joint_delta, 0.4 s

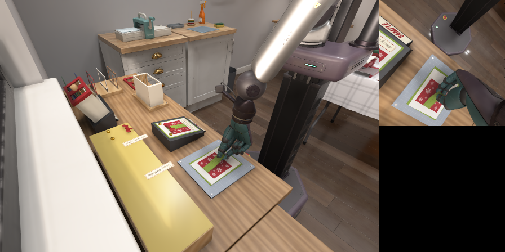R joints -31 60 -25 107 -113 -21 -44, 503 53 40, 68 -1 -73, -73 1 -68, 0, tips 15 40 124, 23 52 124, 6 52 124, -10 43 56, -22 42 51. Torso joints 775. Base. Camera 855 337 486, -49 -63 -60, -79 62 0

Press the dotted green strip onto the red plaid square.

R462581395365349235679500t500509497i499496499m500496498r500499500l500500500 B500500500
